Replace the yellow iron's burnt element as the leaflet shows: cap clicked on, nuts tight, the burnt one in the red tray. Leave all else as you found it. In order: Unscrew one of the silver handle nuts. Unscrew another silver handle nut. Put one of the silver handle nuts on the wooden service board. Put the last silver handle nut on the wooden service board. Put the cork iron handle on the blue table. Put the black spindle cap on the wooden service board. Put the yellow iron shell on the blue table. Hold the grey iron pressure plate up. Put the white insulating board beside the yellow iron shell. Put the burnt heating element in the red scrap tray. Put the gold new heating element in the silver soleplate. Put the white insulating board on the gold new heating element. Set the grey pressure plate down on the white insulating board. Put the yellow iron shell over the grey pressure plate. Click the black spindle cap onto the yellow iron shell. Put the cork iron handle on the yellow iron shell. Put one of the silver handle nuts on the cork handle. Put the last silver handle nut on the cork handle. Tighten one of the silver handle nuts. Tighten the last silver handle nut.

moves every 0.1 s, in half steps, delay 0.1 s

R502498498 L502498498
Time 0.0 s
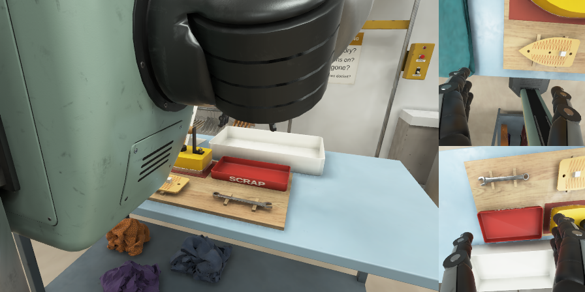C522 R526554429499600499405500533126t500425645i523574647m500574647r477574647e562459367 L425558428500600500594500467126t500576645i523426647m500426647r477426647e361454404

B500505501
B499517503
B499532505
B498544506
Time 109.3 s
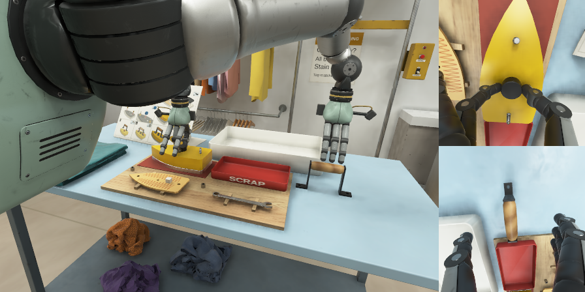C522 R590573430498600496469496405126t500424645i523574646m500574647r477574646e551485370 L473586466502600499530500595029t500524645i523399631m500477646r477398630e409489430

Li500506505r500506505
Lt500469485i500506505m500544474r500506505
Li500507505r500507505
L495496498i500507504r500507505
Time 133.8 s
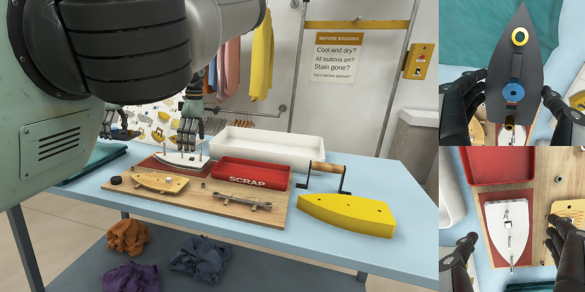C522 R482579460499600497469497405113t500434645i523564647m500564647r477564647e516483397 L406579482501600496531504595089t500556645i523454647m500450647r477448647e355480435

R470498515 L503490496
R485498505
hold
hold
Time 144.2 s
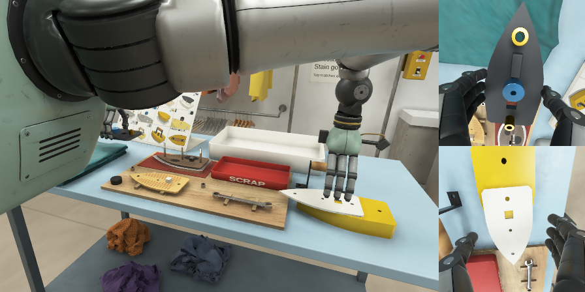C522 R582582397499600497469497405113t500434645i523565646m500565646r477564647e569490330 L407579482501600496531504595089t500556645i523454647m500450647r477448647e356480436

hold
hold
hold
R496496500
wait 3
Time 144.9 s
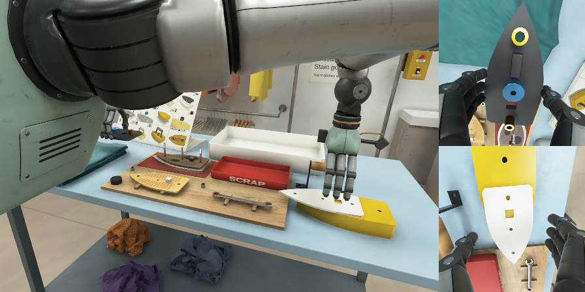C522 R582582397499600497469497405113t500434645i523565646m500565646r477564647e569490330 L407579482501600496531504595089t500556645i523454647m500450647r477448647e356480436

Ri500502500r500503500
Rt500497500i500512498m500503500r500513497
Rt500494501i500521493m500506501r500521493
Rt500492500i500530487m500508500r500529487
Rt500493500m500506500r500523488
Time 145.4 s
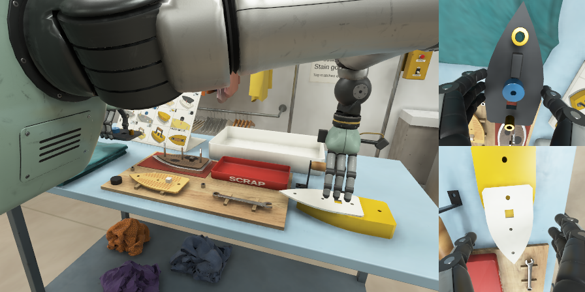C522 R581582397499600497469497405122t500430645i523579643m500569647r477579643e569490330 L407579482501600496531504595089t500556645i523454647m500450647r477448647e356480436

Ri500515491r500516491
Ri500508494
Ri500506495r500505496
Rr500503497
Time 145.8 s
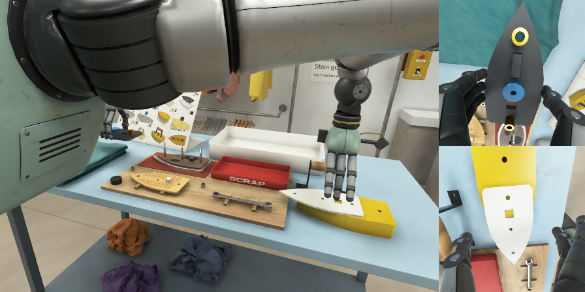C522 R582582397499600497469497405126t500424645i523599632m500574646r477600632e569490330 L407579482501600496531504595089t500556645i523454647m500450647r477448647e356480436

R488498504t500504500m500496500
R470498515t500508500m500493500
R450496530t500510500m500490500
R431494542t500511500m500490500e490488547
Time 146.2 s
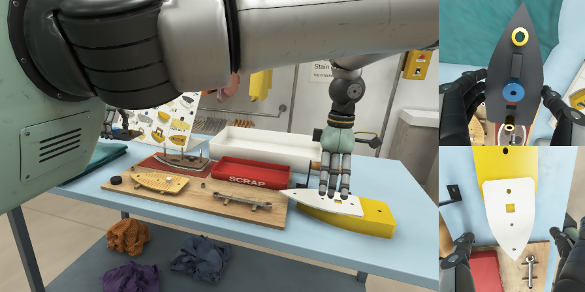C522 R578582400499600497469497405121t500429645i523602629m500568647r477602629e569490331 L407578482501600496531504595089t500556645i523454647m500450647r477448647e356480436

R418494551t500509500m500489500e486482556
R410494557t500508500m500489500e482482563
R408494558t500506500m500489500
R406494559t500506500m500489500
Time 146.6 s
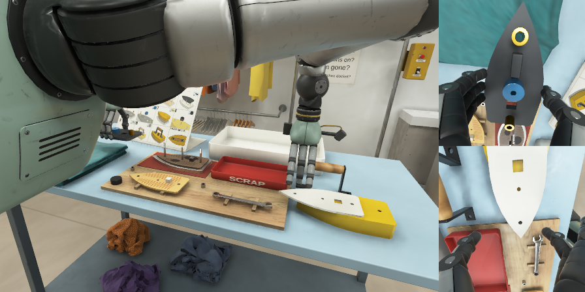C522 R560581411499600497469497405098t500440646i523602629m500555647r477603629e566487342 L407579482501600496531504595089t500556645i523454647m500450647r477448647e356480436

R408494558503500501500t500506500m500489500
R408494558t500507499m500488500
R410494557t500508499m500488500
R409494560t500509500m500488500e452494583
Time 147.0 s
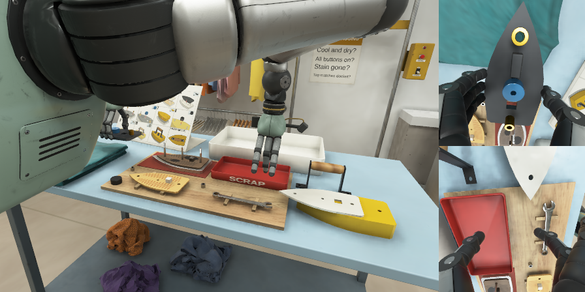C522 R540581424499600498469498405078t500446645i523602629m500542647r477603629e560485356 L407579482501600496531504595089t500556645i523454647m500450647r477448647e356480436

R407494560t500509500m500488500e447492581
R408494558t500509500m500488500e439484578
R408496558t500509500m500488500e432484577
R408494558502500499500t500509500m500494500e426490576
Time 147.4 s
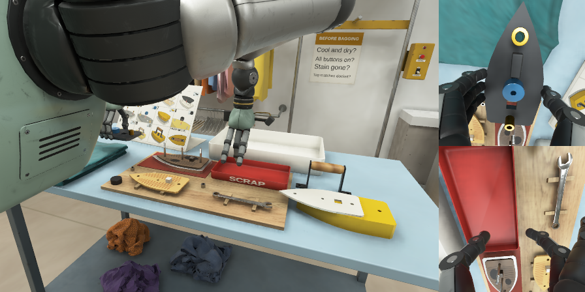C522 R522580435499600497469497405058t500454645i523602629m500531647r477603629e549483372 L407579482501600496531504595089t500556645i523454647m500450647r477448647e356480436

R408494558t500510500m500495500
R410494557t500511500m500497500
R414494555t500512500
R417494553t500512500
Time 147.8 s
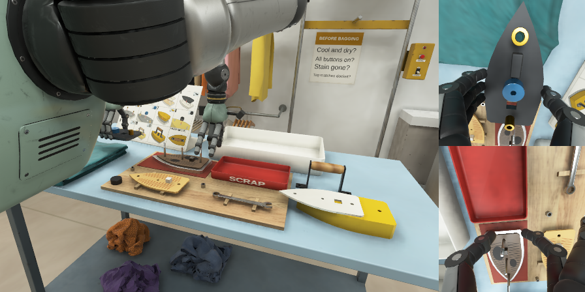C522 R503579448499600498469497405041t500464645i523602629m500523647r477603629e533482387 L407579482501600496531504595089t500556645i523454647m500450647r477448647e356480436

R425494547t500507498i500499501m500488496r500498502
R438494538t500501500i500501500m500500499r500500501
R454496528t500502500m500502500
R467496519t500503501
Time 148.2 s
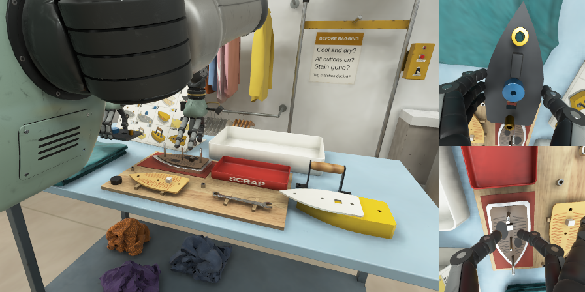C522 R485579460499600497469497405026t500474645i523603629m500517645r477603629e517484396 L407579482501600496531504595089t500556645i523454647m500450647r477448647e356480436

R480496510503498501500t500503500m500503501
R492498502r500502498
Rr500502498
hold
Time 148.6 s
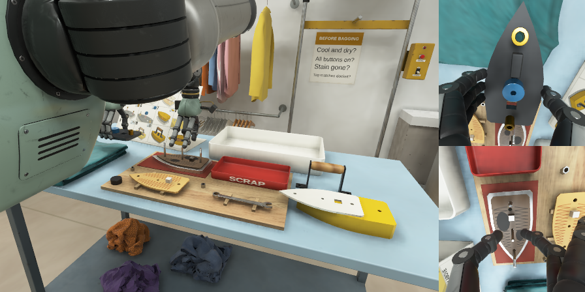C522 R480579462499600498470498405028t500476645i523601630m500521646r477601631e512484399 L407579482501600496531504595089t500556645i523454647m500450647r477448647e356480436

hold
hold
Rr500503497
R506498495
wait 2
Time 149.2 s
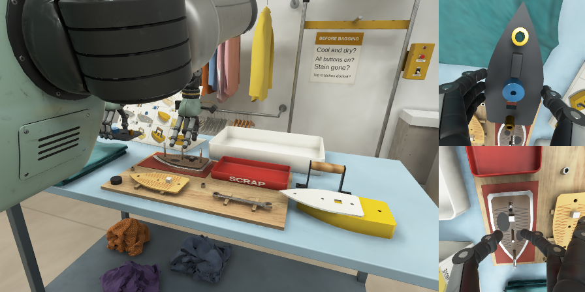C522 R481579462499600498470498405027t500476645i523601630m500521646r477601631e512484398 L407579482501600496531504595089t500556645i523454647m500450647r477448647e356480436

hold
R500514496
R500534496
R502550495
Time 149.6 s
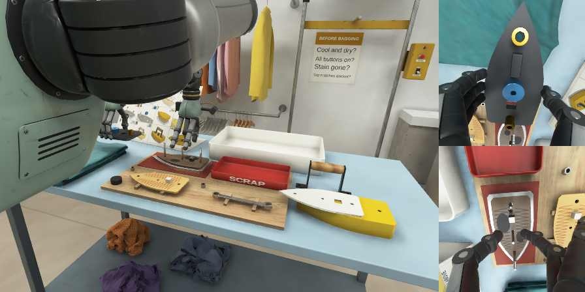C522 R481580462499600498470498405027t500476645i523601630m500521646r477601631e512485399 L407579482501600496531504595089t500556645i523454647m500450647r477448647e356480436

R502552495
R502544495
R500532496
R500524496
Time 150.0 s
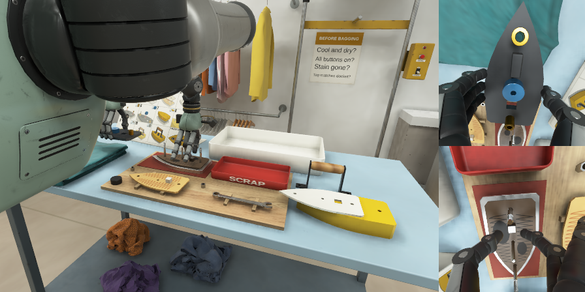C522 R481592462499600498470498405027t500476645i523601630m500521646r477601631e512492400 L407579482501600496531504595089t500556645i523454647m500450647r477448647e356480436

R502520495
R503510496
hold
hold
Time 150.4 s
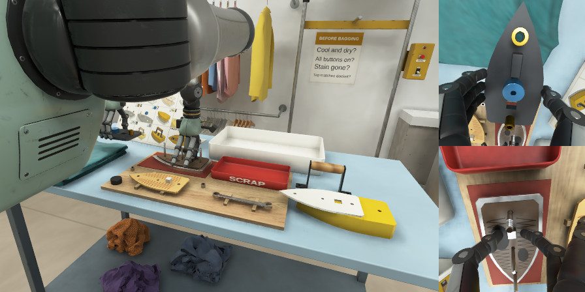C522 R481595462499600498470498405027t500476645i523601630m500521646r477601631e511495400 L407579482501600496531504595089t500556645i523454647m500450647r477448647e356480436

R500498496
Rt500502500m500499500r500502498
Rt500505500m500496500
hold
Rt500505500m500496500
Rt500505500m500496500
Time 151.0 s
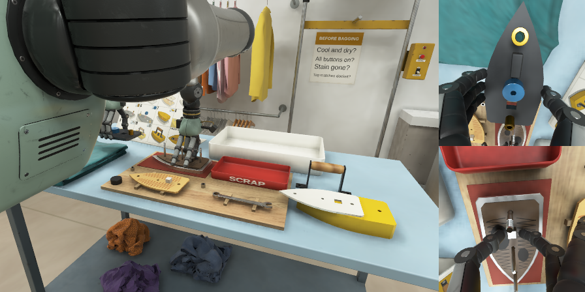C522 R481595462499600498470498405021t500480645i523601630m500518646r477600631e511495400 L407579482501600496531504595089t500556645i523454647m500450647r477448647e356480436

Rt500505500m500496500
Rt500505500m500496500
Rt500502500m500496500
Rt500505498i500501499m500492497r500502498
R502498495t500517492i500498501m500475487r500499500
R502496495t500527484i500495504m500461474r500497503
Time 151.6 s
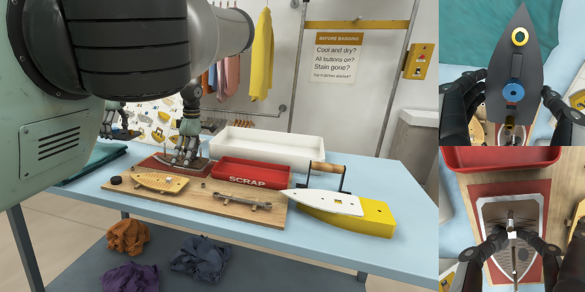C522 R481595462499600498470498405013t500484645i523601630m500515647r477600632e511495400 L407579482501600496531504595089t500556645i523454647m500450647r477448647e356480436

R502490495t500530482i500493505m500458471r500495504
R500484496i500494504r500495504
R500476496t500528484i500496503r500494504
R502468495r500495504e493478499
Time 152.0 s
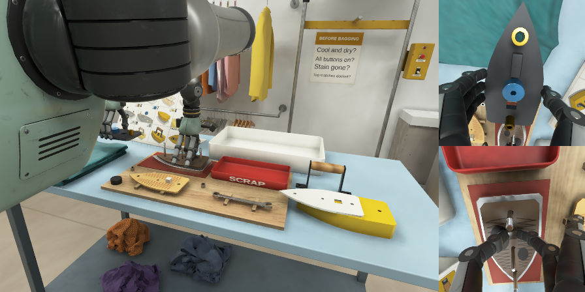C522 R481594462499600498470498405009t500487644i523591639m500513645r477595636e512494400 L407579482501600496531504595089t500556645i523454647m500450647r477448647e356480436

R502456495i500501499e495472498
R502446495r500495503
R503440496r500497502
R502442495
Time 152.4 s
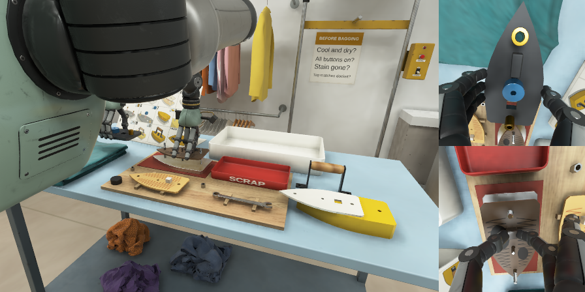C522 R481586462499600499470498405009t500487644i523587641m500513645r477589640e512488399 L407578482501600496531504595089t500556645i523454647m500450647r477448647e356480436

R500448496i500503498r500498501
R500458496e489472496 Lt500459495i500521497m500520498
R500476496500502500500
Rr500498501
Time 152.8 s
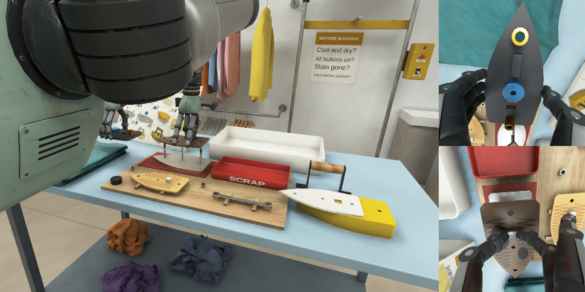C522 R481575462499600498470498405009t500487644i523585643m500513645r477586642e512481398 L407579482501600496531504595089t500556645i523454647m500450647r477448647e356480436

hold
hold
R521498489m500458471r500498501
R542498481
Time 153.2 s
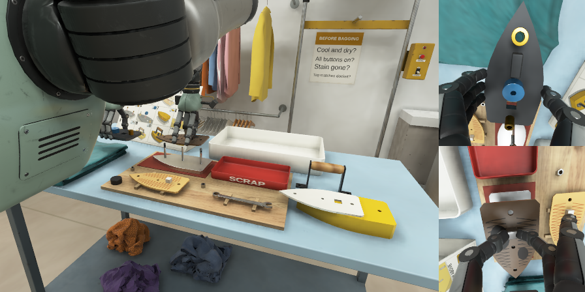C522 R481574462499600498469498405009t500487644i523585642m500513645r477584643e512480397 L407579482501600496531504595089t500556645i523454646m500450646r477448647e356480436

R567500473501500502500
R584502466500500504500
R597504462r500498501
R601504460499498503500
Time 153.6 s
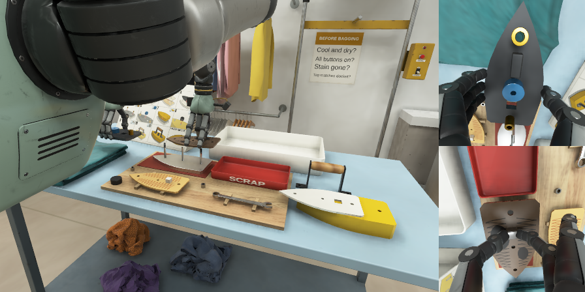C522 R494575458498600498469498405009t500487644i523586642m500513645r477583643e523480392 L407579482501600496531504595089t500556645i523454646m500450646r477448647e356480436

R603502459499498503500
R601504460499500503500
R599508461500500504500
R599514461e542506463
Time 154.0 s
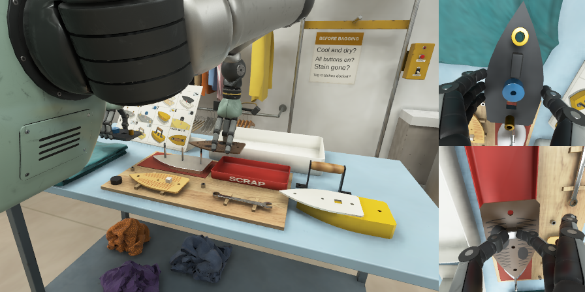C522 R516576450496600498470497405009t500487644i523586642m500513645r477581644e537480383 L407579482501600496531504595089t500556645i523454646m500450646r477448647e356480436

R592520465499500503500
R582526467
R567532473
R554530477501500502500
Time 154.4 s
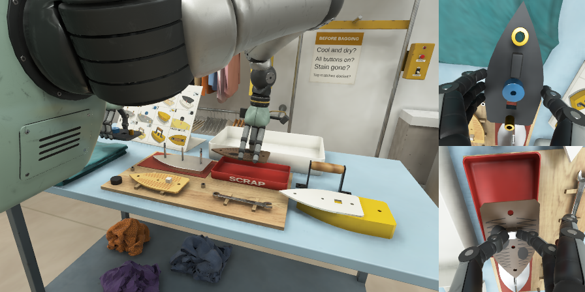C522 R536581444493600497470495405009t500487644i523586642m500513645r477581644e546482375 L407579482501600496531504595089t500556645i523454646m500450646r477448647e356480436

R538522483
R523514488
R510506493
hold
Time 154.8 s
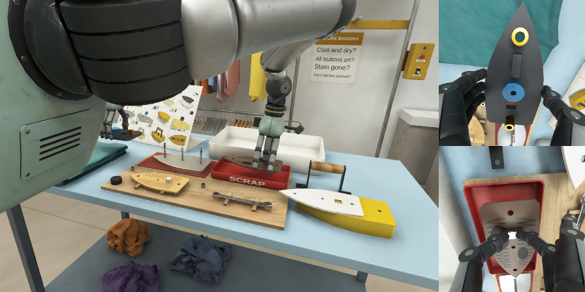C522 R544587441492600497470495405009t500487644i523586642m500513645r477581644e550485372 L407579482501600496531504595089t500556645i523454646m500450646r477448647e356480436

hold
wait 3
R496496497
hold
hold
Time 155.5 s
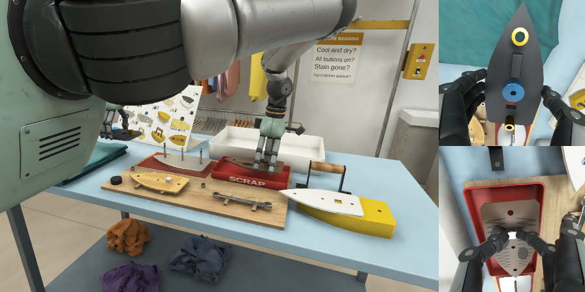C522 R545587441493600498470495405009t500487644i523586642m500513645r477581644e550486372 L407579482501600496531504595089t500556645i523454646m500450646r477448647e356480436

hold
R498518496
R498538496
R498542496e495540516
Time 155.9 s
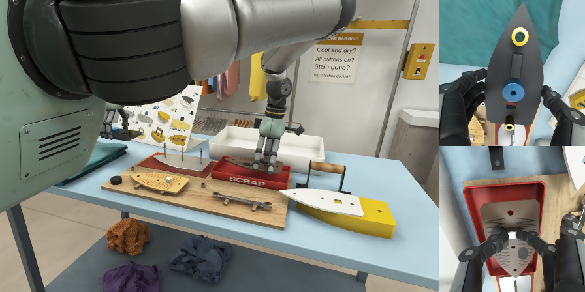C522 R545589441493600498470496405009t500487644i523586642m500513645r477581644e550486373 L407579482501600496531504595089t500556645i523454646m500450646r477448647e356480436

R499534498e496540513
R498528496e495532512
R498520496e496524509
R500510496
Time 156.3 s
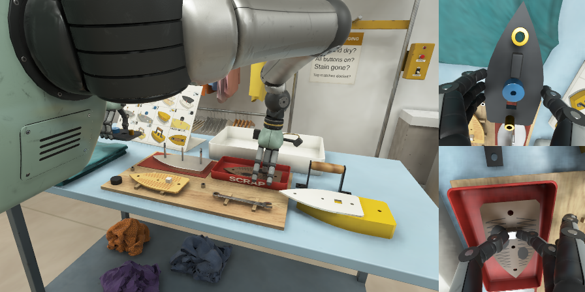C522 R545597441493600497470495405009t500487644i523586642m500513645r477581644e550493374 L407579482501600496531504595089t500556645i523454646m500450646r477448647e356480436

hold
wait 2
Rt500515493i500501499m500476488
Rt500499500i500501500m500499500
Rm500501500
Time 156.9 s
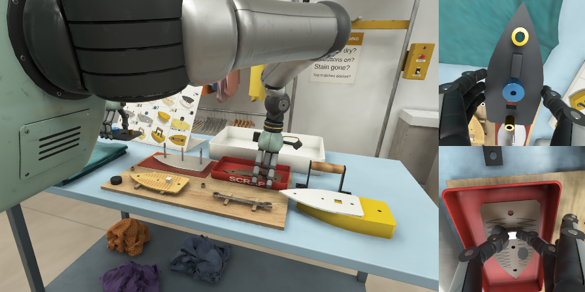C522 R545599441493600498470495405009t500487644i523586642m500513645r477581644e550495374 L407579482501600496531504595089t500556645i523454646m500450646r477448647e356480436

R499496498
R499486498t500500499
R500472496t500499500m500500499r500501499
R500454496t500495500m500504500r500503499
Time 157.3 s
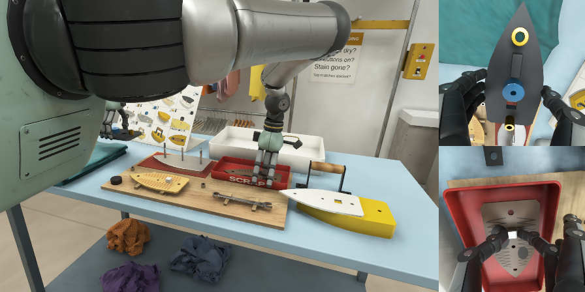C522 R545598441493600498470495405014t500484644i523586642m500516646r477581644e550494374 L407579482501600496531504595089t500556645i523454646m500450646r477448647e356480436

R496444496t500493501i500509494r500512493
R481430494i500511492m500505501r500513492
R464426491i500513490r500513490
R435448486499500498500r500511491
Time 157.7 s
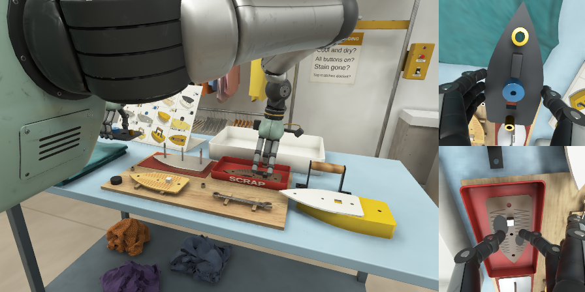C522 R544587440493600498470496405022t500480644i523593637m500519646r477590639e551488371 L407579482501600496531504595089t500556645i523454646m500450646r477448647e356480436

R409476479t500498500i500507494r500508493
R396492476499500498500i500504497m500501500r500506495e488492513
R393496475501500497500i500504496e481492521
R396496476
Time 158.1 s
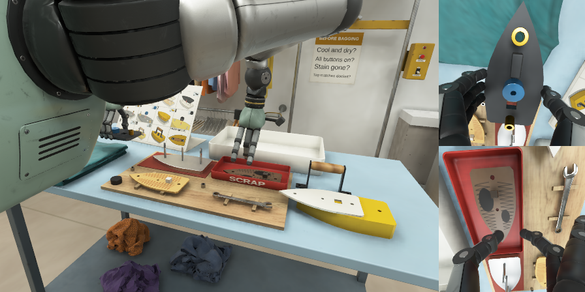C522 R529580437494600498470496405025t500478645i523599633m500521646r477600631e551484371 L407579482501600496531504595089t500556645i523454646m500450646r477448647e356480436

R393496475499500498500
R394496477501502497500e463482537
R394498477i500501499e455478540
R394496477501500497500e455484540
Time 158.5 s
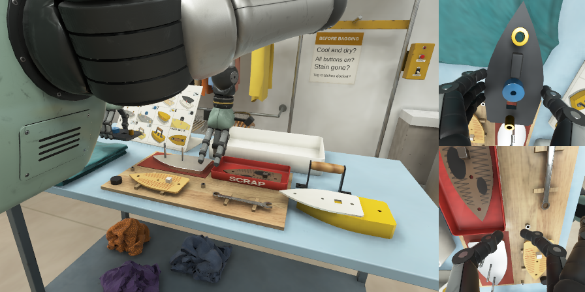C522 R504579432497600498469497405027t500477644i523602629m500521646r477603629e546482376 L407579482501600496531504595089t500556645i523454646m500450646r477448647e356480436

R396496476
R401496478
R409498479500500500500
R424498483
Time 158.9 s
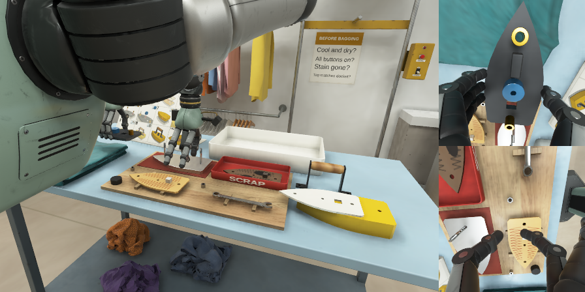C522 R482579427498600499469498405027t500477644i523602629m500521646r477603629e536480384 L407579482501600496531504595089t500556645i523454646m500450646r477448647e356480436

R441498485501500497500
R461504489
R478512491
R490508494
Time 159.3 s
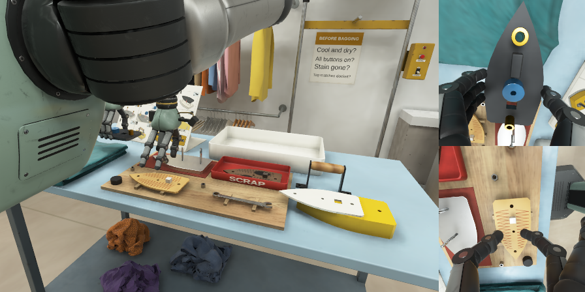C522 R468579424500600499469499405027t500477644i523602629m500521646r477603629e527480390 L407579482501600496531504595089t500556645i523454646m500450646r477448647e356480436

hold
hold
hold
hold
hold
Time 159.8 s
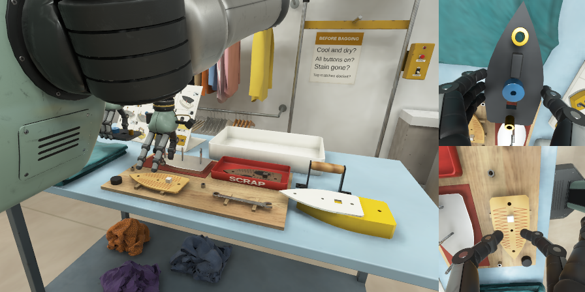C522 R467580424500600499469499405027t500477644i523602629m500521646r477603629e526481391 L407579482501600496531504595089t500556645i523454646m500450646r477448647e356480436

R504500498
hold
hold
hold
R503514496
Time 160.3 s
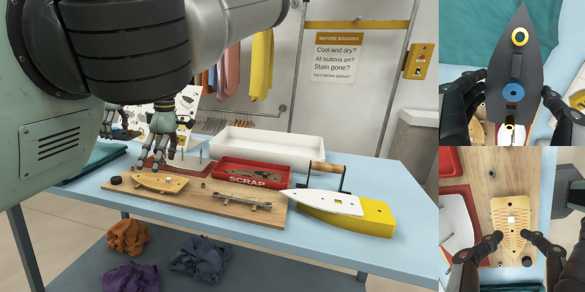C522 R467581424500600499469499405027t500477644i523602629m500521646r477603629e526481391 L407579482501600496531504595089t500556645i523454646m500450646r477448647e356480436

R504534498
R504546498
R504548498501500502500e497528508
R501542497
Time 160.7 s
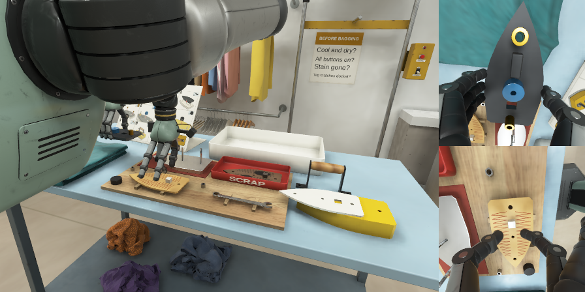C522 R467588424500600499469499405027t500477644i523602629m500521646r477603629e526486392 L407579482501600496531504595089t500556645i523454646m500450646r477448647e356480436

R502532495
R500524496
R501520497
R501510497
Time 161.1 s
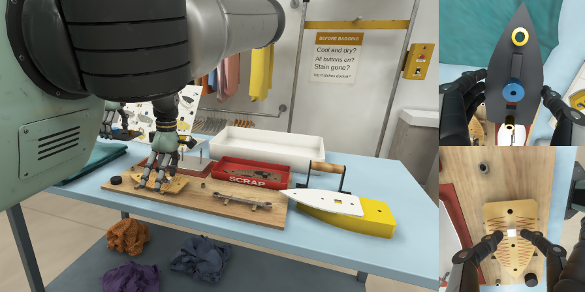C522 R467596424499600499469498405027t500477644i523602629m500521646r477603629e526490393 L407579482501600496531504595089t500556645i523454646m500450646r477448647e356480436

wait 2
Rt500501500m500499500
Rt500504500m500495500
hold
Rm500495500
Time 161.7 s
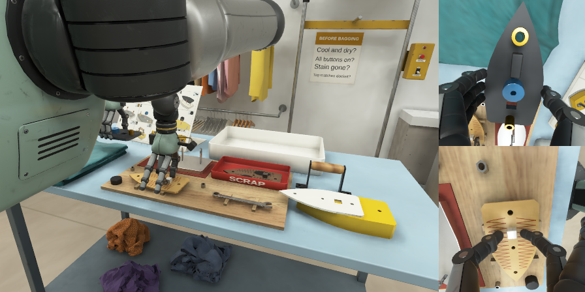C522 R467597424499600499469499405025t500478644i523602629m500520646r477603629e526491394 L407579482501600496531504595089t500556645i523454646m500450646r477448647e356480436

Rt500504500m500495500
Rt500504500m500495500
Rm500495500
Rt500504501m500501500
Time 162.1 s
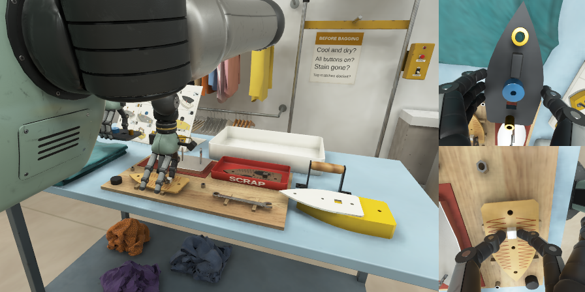C522 R467597424499600499469499405015t500482644i523602629m500515647r477603629e526491394 L407579482501600496531504595089t500556645i523454646m500450646r477448647e356480436

Rt500504499i500499501m500491497r500499501
Rt500516493i500497503m500474487r500495504
R502492495t500526485i500495505m500459473r500494505
R502484495t500529483i500494505m500458469r500494505
R501476497t500529483i500494505m500457469r500494505
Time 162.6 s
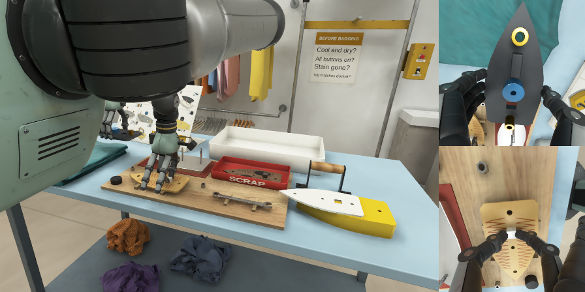C522 R467596424499600499469499405009t500485644i523600632m500512646r477598633e526491393 L407579482501600496531504595089t500556645i523454646m500450646r477448647e356480436

R501470497i500494505r500494505
R501454497t500528484i500493505r500493505
R501438497r500493504
R500432496i500495504r500494504
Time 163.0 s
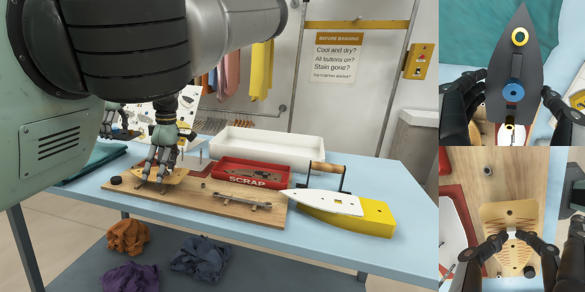C522 R467590424499600499469499405009t500486644i523594637m500512646r477593637e527487392 L407579482501600496531504595089t500556645i523454646m500450646r477448647e356480436

R500434496i500495503r500494504e501460488
R500446496i500495503r500493504e492450488
R501458497i500497502r500496502e490452489
R501476497i500497502e493474495
